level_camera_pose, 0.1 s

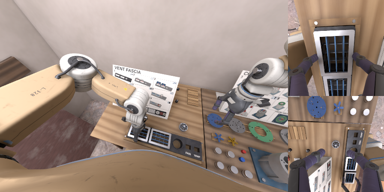R 322 396 183, 0 100 0, -28 0 -96, 50, tips 0 -34 146, 0 33 146. L -29 587 163, 0 100 0, 28 0 96, 78, tips 0 46 146, 0 -49 147. Base. Camera 646, 0 81 58, 100 0 0
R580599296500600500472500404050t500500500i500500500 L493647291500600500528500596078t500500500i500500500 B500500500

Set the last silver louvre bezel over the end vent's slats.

R580599296500600500472500404051 L493647291501600500528499596063t500483498i500524498
